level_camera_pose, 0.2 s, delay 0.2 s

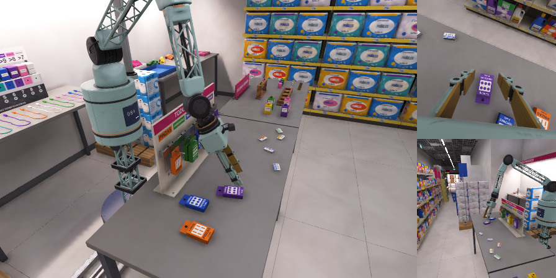R 111 616 779, 47 88 -6, -12 0 -99, 74. Base. Camera 1574, -1 50 87, 100 1 0
R528654445547588494488500401074 B500500500

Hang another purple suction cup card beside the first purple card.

R528669443545589492483500401074
